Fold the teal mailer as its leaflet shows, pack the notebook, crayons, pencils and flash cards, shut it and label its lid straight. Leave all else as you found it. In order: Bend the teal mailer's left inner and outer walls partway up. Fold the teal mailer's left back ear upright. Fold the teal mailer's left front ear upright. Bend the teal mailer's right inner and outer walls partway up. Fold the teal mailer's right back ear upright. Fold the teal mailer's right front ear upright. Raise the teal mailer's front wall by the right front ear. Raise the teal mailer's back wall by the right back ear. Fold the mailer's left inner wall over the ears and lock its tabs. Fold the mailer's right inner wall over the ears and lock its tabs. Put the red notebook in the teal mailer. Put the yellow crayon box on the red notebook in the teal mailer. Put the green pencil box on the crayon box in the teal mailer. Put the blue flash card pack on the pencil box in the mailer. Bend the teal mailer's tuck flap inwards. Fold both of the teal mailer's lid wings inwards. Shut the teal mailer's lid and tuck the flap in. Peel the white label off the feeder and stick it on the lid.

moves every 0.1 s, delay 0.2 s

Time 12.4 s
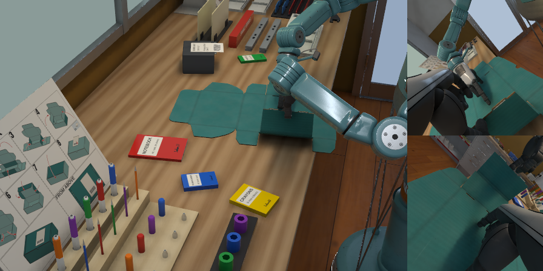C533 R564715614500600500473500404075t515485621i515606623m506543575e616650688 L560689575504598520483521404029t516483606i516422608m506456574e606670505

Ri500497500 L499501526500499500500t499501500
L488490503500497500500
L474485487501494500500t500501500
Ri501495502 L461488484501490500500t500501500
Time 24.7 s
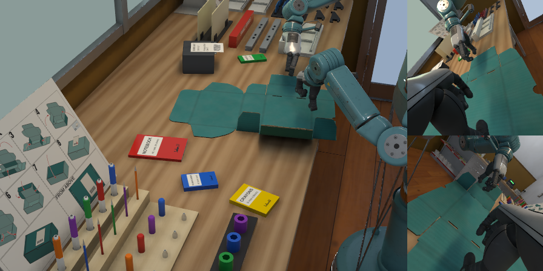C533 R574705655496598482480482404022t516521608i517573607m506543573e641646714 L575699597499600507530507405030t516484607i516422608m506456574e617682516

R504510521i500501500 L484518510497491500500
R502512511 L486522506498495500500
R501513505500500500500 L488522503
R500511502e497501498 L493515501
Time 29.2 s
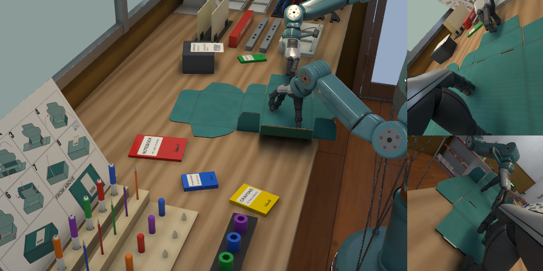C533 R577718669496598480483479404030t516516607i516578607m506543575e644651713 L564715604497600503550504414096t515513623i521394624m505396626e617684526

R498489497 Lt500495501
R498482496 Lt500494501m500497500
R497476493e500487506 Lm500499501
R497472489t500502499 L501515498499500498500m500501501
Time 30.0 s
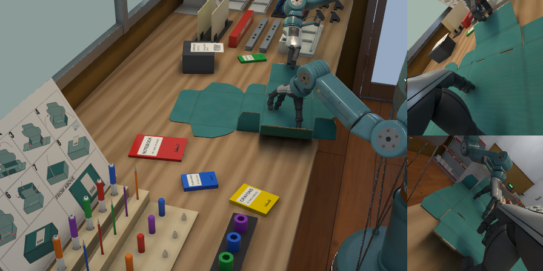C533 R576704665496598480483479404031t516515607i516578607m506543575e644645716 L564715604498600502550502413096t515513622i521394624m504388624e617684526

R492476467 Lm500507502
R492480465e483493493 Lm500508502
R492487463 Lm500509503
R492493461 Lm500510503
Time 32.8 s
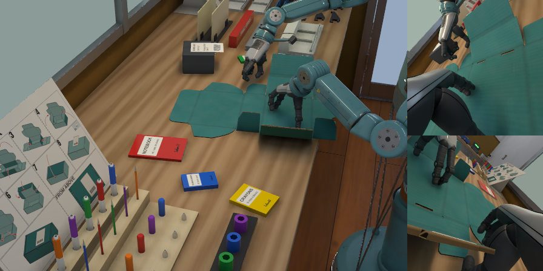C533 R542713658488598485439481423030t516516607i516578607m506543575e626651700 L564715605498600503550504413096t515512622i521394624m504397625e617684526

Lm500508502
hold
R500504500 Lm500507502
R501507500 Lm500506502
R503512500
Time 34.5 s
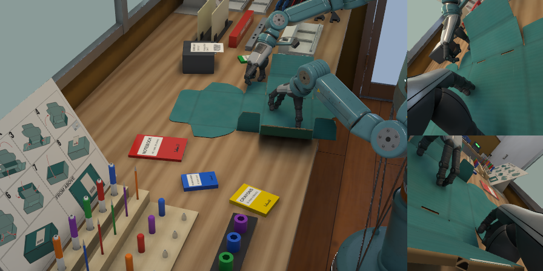C533 R544715655488598485440481423031t514514608i516578607m506543575e627652700 L564715605498600502550503413096t515512622i521394624m504396625e617684526

R495481477t503504498
R494485471 Lm500499501
R493490467t503503499
R493498466 Lm500498501
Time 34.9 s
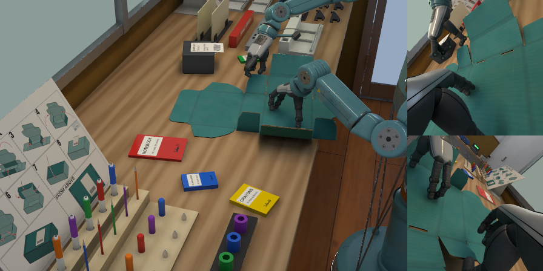C533 R543705650488598485439481423030t515516607i516578607m506543575e625646702 L564715605497600502550503413096t515511622i521394624m504396625e617684526

R493505467t501499500
R494514469t500498501 Lt501497501
R494522471t500497501e489508479 Lm500498501
R493524473t499497501e490509478
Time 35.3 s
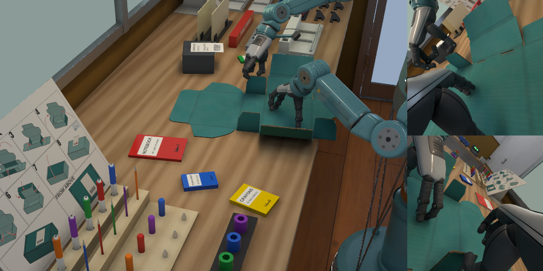C533 R540701636488598485440481423026t518520606i516578607m506543575e620645696 L564715605498600502550503413096t515511622i521394624m504395625e617684526

R494524477 Lm500497501
R496525483t499498500 Lm499496501
R498521491t499499500
R502500507500499500500
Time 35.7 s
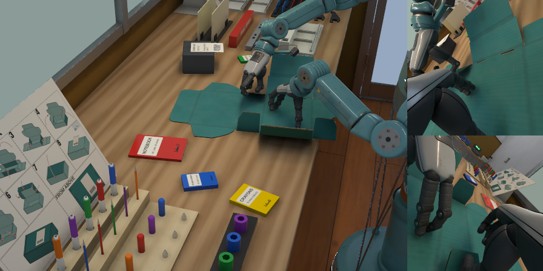C533 R538711625488598485440481423030t517516607i516578607m506543575e615649687 L564715605498600502550503413096t515511622i521394624m505396626e617684526

R506478521499497501500t499499500 Lm499495500
R509467527499496501500
R514468525499495500500t499500500
R521473518499492500500t500501500 Lt501496501m499494500
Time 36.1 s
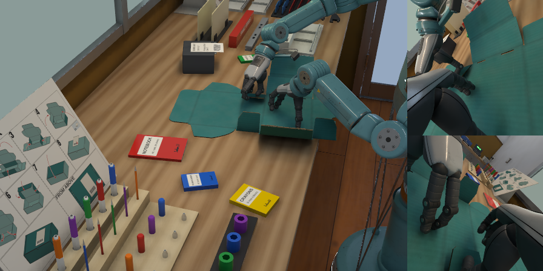C533 R540711626488598484441480422030t516515607i516578607m506543575e617650689 L564714604498600503550504413096t515511623i521394624m504395626e617684526

R531481511499489500500e517489526
R542489503500486499500 Lm499494499
R549494497500484499500
R552498493500484499500 Lm499494499
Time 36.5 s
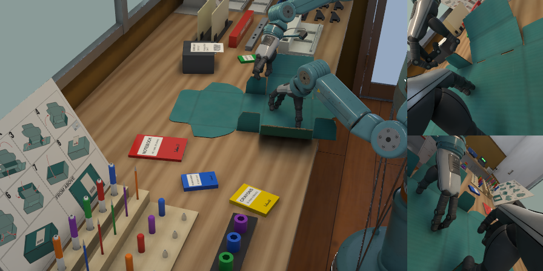C533 R550699634489598482451479416030t516516607i516578607m506543575e624645701 L564714604498600502550503413096t515510623i521394624m504395626e617684526

R553500493500485499500
R553503493500488499500e522497517
R553507494501491499500e522496516
R549511498501493499500e522498514
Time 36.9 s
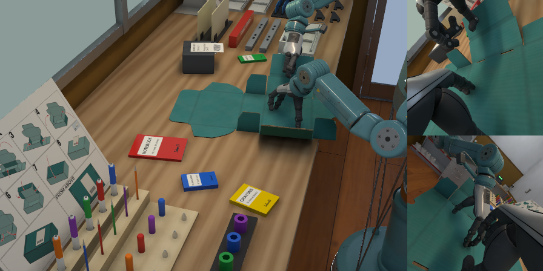C533 R572696632493598480471479407030t516516607i516578607m506543575e633644710 L564715604498600502550502413096t515510623i521394624m504393625e617684526

R543515504500494499500
R531519514500496499500 Lm500496501
R520523523
R512525529
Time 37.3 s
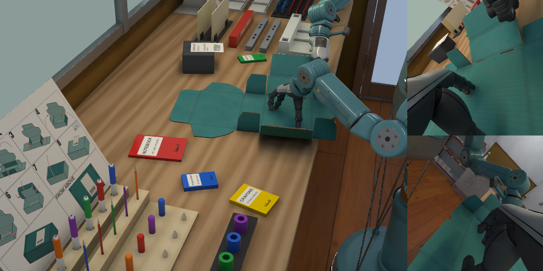C533 R593700631495598481481480404030t516516607i516578607m506543575e643643716 L564715604498600502550502413096t515510623i521394624m504393625e617684526

R507525531
R503520525 Lm499497500
R501513515
R499506507
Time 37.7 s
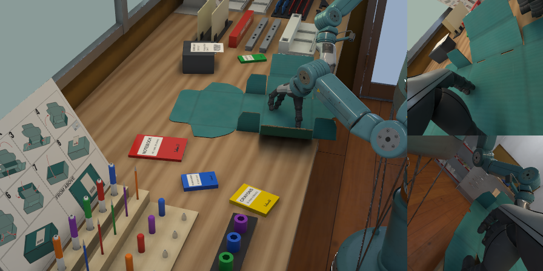C533 R601710642496598481482481404030t516516607i516578607m506543575e653644720 L564715604498600502550503413096t515510623i521394624m504393625e617684526

hold
hold
hold
hold
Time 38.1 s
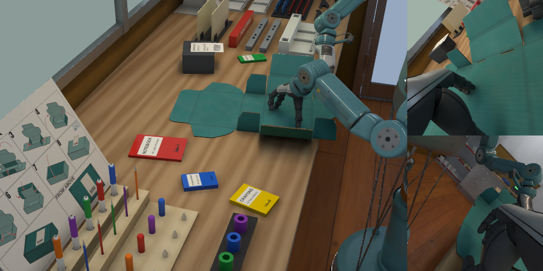C533 R601713647496598481482481403030t516516607i516578607m506543575e655644721 L564715604498600502550503413096t515510623i521394624m504393625e617684526

Lm500497501
R498501500
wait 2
R498501501
Lm499497500
hold
R498503500 Lm499498500
R497505500
R496509501
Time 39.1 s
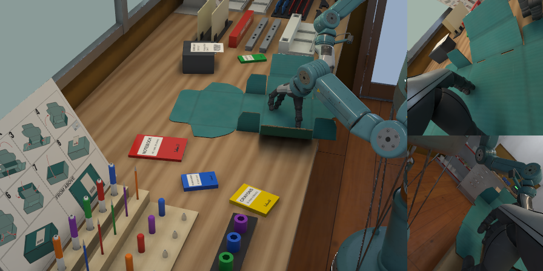C533 R601713647496598481482481403030t516516607i516578607m506543575e655644720 L564715604498600502550503413096t515510623i521394624m504393625e617684526

R495513501
R495513498
R495507493500499500500 Lm500498501
R497504491
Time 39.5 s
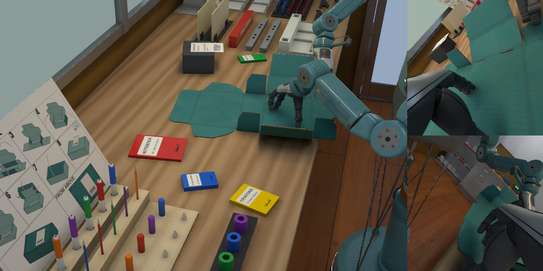C533 R600717647496598481482481403030t516516607i516578607m506543575e654646719 L564715605498600502550503413096t515511623i521394624m504393625e617684526

R498504493
R499502495
R499499496
R499495496e497495501 Lm500498501
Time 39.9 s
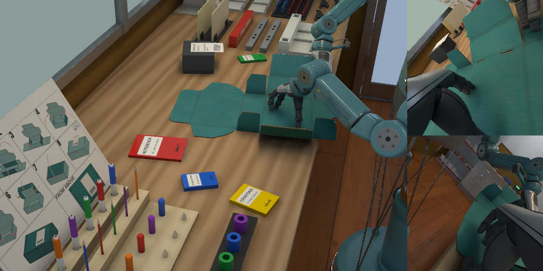C533 R599718644496598482483481403030t516516607i516578607m506543575e652647718 L564715605498600502550503413096t515511623i521394624m504393625e617684526

R499490495
R498485493
R498481491t500503498
R497479486
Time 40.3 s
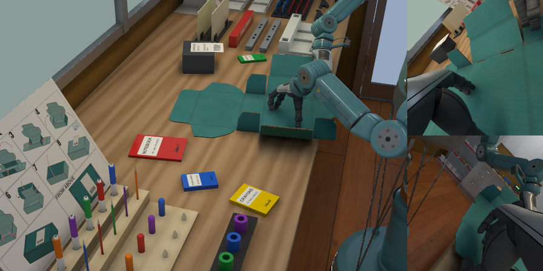C533 R599716644496598482483481403032t516514608i516578607m506543575e651646719 L564715605498600502550503413096t515511622i521394624m504394625e617684526

R496479481t500505497
R495481475t499505498
R494486470 Lt503496501
R494493466
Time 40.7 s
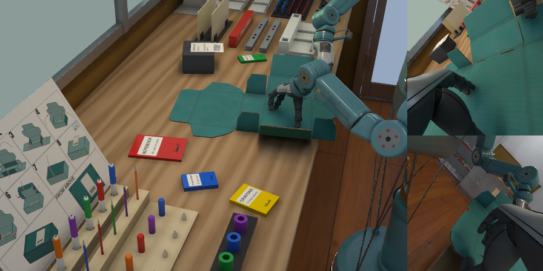C533 R598707640496598482483481403031t517514607i516578607m506543575e650643719 L564715605498600502550503413096t514511622i521394624m504393625e617684526

R494501466t498501499 Lm500499500
R493510467499500499500t499499500
R493519470t499497501 Lt504497501
R494525473t500495501e482515481
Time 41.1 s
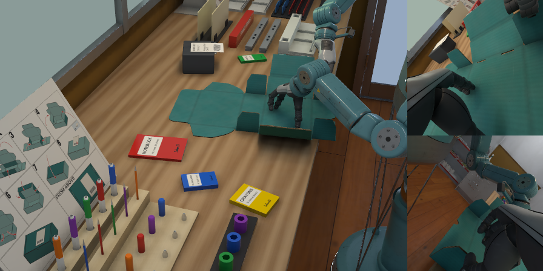C533 R596701627496598482483481403025t516521605i516578607m506543575e641644715 L564715604498600502550503413096t514510622i521394624m504393625e617684526

R495523474t500496501
R496523479
R497524486 Lm500500501
R498519493t501498500
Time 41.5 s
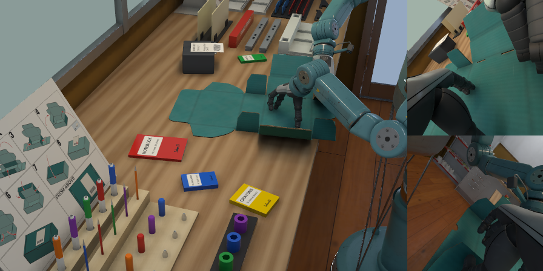C533 R594710615497598481483481403028t515517606i516578607m506543575e633650707 L564715604498600502550503413096t515511622i521394624m504393625e617684526

R498510498t501499500
Lt505497500
hold
Lt505497501m500500502
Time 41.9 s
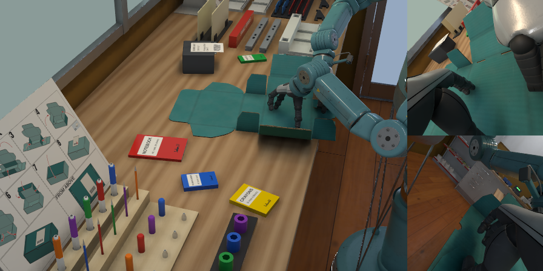C533 R593715611496598481483481403030t516516607i516578607m506543575e631654703 L564715605498600502550503413096t514511622i521394624m504393625e617684526

R500506500t500504500i500495500 Lt505497501
R501503502t500505500 Lm500501502
R501496507
R502486512t501505500i501496500
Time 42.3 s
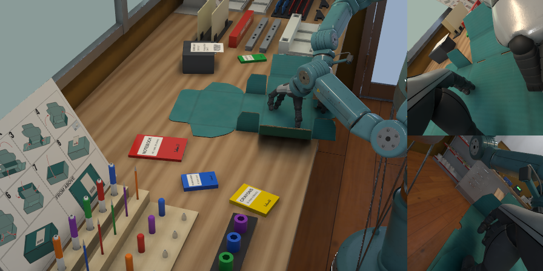C533 R593715611496598482483482403029t516516607i516577607m506543575e631654703 L564715605498600502550503413096t515511622i521394624m504393625e617684526

R503480518500500500500 Lt505497501
R505482521503500499500
R507488522506500499500t500501500i500499500
R511496523509500498500
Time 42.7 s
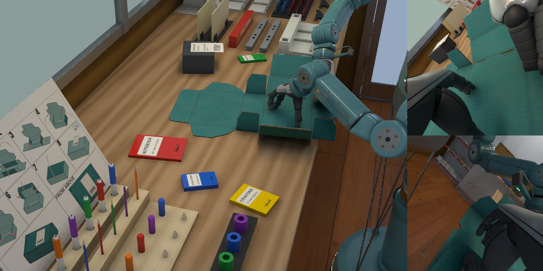C533 R594710616496598482483481403020t517522607i517571607m506543575e634651707 L564715604498600502549503413096t515511622i521394624m504393626e617684526

R512501523510500498500t500498500i500498500
R510503521509500498500t500502499i500495499m500500498 Lm499500500
R507504517507500498500t500501500i500500501m500500499
R504504513i500502500
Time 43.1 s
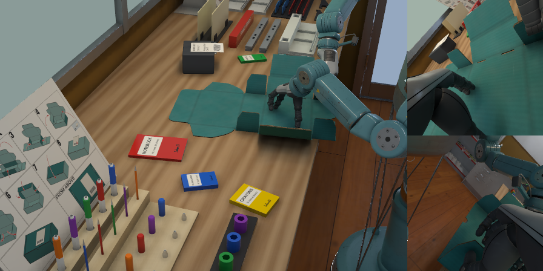C533 R599707626498600493483493402019t517523607i517570607m506543575e638645713 L564715604498600502549503413096t515511622i521394624m504393626e617684526

R502503509m500500501e503494504 Lm499501501
R501502507e502495503
R499501505
R499501503 Lt506497500
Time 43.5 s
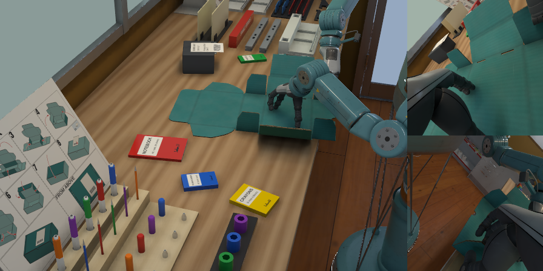C533 R602709632500600500482499402018t517524607i517570607m506543574e640643715 L564715604498600502549503413096t515511622i521394624m504393625e616684526

hold
hold
hold
Lt505497501m499502502
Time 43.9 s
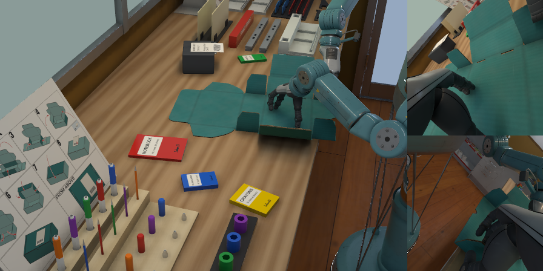C533 R602709634500600499482499402018t517524607i517570607m506543574e641642716 L564715604498600502549503413096t515511622i521394624m504393625e616684526

hold
Rt501505500i500495501
hold
Lt504497501
Ri501494500
Rt500501500
Rt500501500i501494500
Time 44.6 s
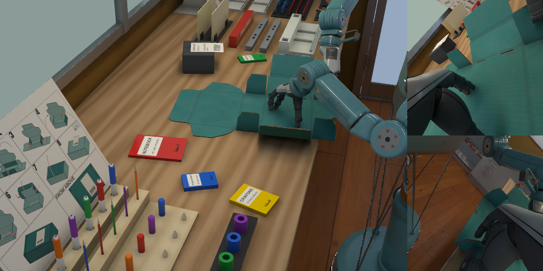C533 R602709634500600499482499402011t517528607i517566608m506543574e641642716 L564715604498600502549503413096t515511622i521394624m504393625e617684526

Rt500503500i500494500 Lm500502501
Rt500503500i500494500
Rt500504500i501494500
Rt500504499i501494499
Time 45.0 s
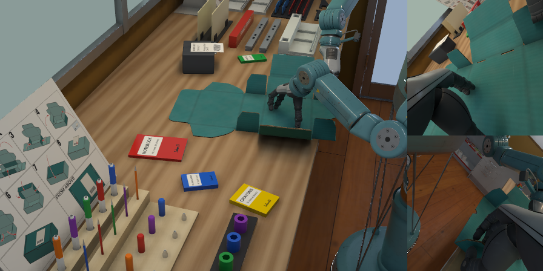C533 R602709634500600499482499402006t517530607i518559608m506543574e641642716 L564715604498600502549503413096t515511622i521394624m504393625e617684526

Rt500504500i501495499
Rt500503500
Rt500500499i500499499
Rt501505496i501495496m500500498
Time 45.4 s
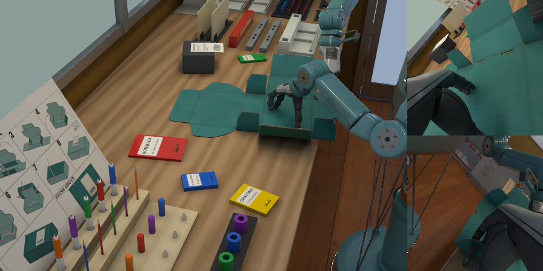C533 R602709634500600499482499402000t517535606i519552608m506543574e641642716 L564715604498600502549503413096t515511622i521394624m504393625e617684526

Rt502511493i502490493m500500497
Rt502514492i503487491m500500497
Rm500500497
Rt502514492i503486491m500500497
R499501501501500500500m500500497
Rm500500497
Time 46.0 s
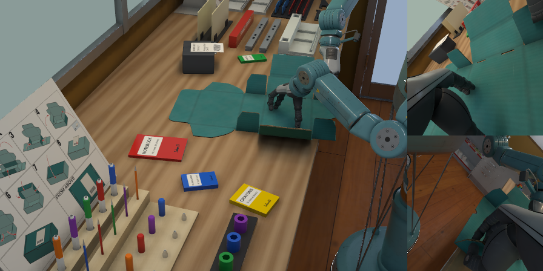C533 R602709633500600499483499402000t518536605i519551607m506544571e641642715 L564715604498600502549503413096t515511622i521394624m504393625e617684526

Rm500500497
Lt504497500
R498499501500500499500m500500497
R496497501
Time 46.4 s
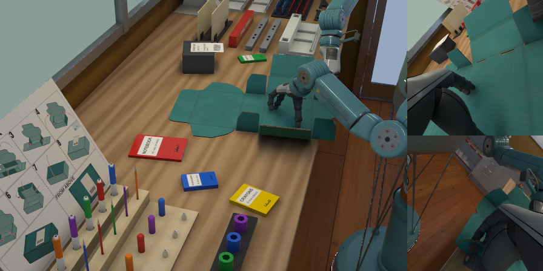C533 R602709633500600500483500401000t518536606i519551607m506544568e641642715 L564715604498600502549503413096t515511622i521394624m504393625e617684526

R493494502500501498500 Lm499503502
R489491502499501496500m500500497
R483490503499501495500
R478491504499501495500
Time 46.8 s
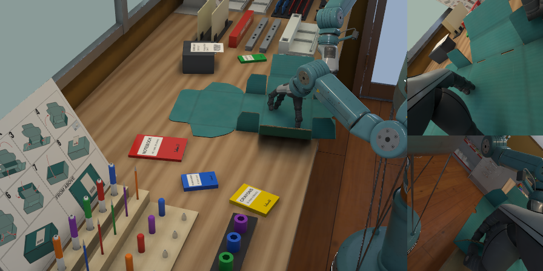C533 R600707634502600499483500402000t518536606i519550608m506545566e640642715 L564715604498600502549503413096t515511622i521394624m504393625e617684526

R475494505499501494500
R472498506499500493500 Lm501505501
R470502506500500495500 Lm502506501
R471507506500500496500
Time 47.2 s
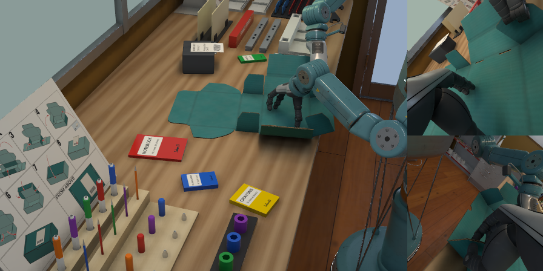C533 R593704635511599497482499402000t518536606i519550607m506545564e636641713 L563715605498600502550503413096t516509622i521394624m502391625e616684526

R475511506500500497500 Lm503507502
R479514505 Lm503508502
R484515504 Lm504508502
R488515504 Lm504509502
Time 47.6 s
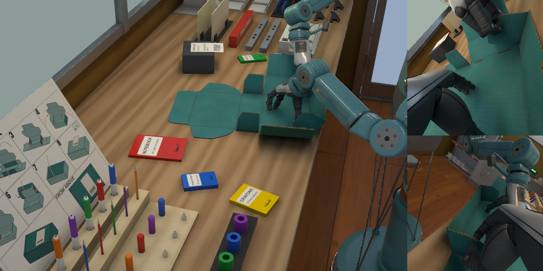C533 R582705637517599496482499402000t519536605i520550607m506545564e629643707 L563715605498600502550502413096t517509622i521394624m502391625e616684527

R494513502
R498509501 Lm503510502
R501507501
Lm503510502
